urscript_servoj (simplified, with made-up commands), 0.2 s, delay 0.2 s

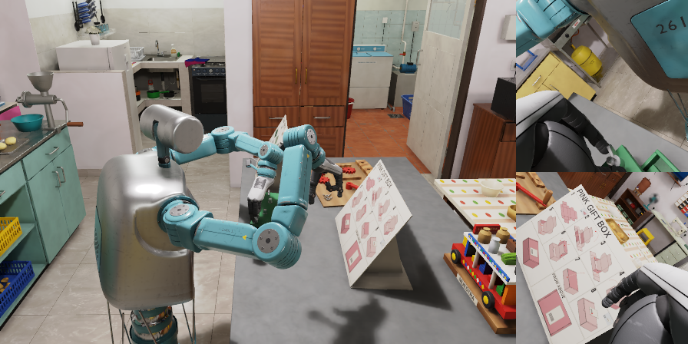R joints 112 62 -53 106 82 -106 39, 488 -335 306, 0 0 -100, 100 0 0, 55, tips 15 -1 125, 15 94 125, 6 44 74. L joints 110 4 -87 85 129 -74 -57, 374 -96 144, -1 1 -100, 71 70 0, 10, tips 18 -29 125, 15 -65 125, 6 -44 74. Torso joints 225. Base. Camera -128 -1208 854, 38 83 -41, 91 -42 -1
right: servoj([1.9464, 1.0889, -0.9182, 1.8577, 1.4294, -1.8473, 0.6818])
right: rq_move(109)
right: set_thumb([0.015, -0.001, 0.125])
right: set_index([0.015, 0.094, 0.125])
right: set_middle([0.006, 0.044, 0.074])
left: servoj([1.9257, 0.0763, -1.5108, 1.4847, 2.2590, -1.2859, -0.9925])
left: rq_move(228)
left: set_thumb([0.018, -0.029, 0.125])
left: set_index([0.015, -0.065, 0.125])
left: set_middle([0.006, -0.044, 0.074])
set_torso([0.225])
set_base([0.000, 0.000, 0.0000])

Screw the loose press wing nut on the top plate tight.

right: servoj([1.9441, 1.0293, -0.9512, 1.8249, 1.3589, -1.8521, 0.7463])
right: set_thumb([0.015, 0.000, 0.125])
left: servoj([1.9640, 0.1394, -1.5403, 1.5917, 2.2136, -1.1445, -0.7838])
left: rq_move(225)
left: set_thumb([0.002, -0.027, 0.122])
left: set_index([0.016, -0.063, 0.124])
left: set_middle([0.006, -0.044, 0.075])
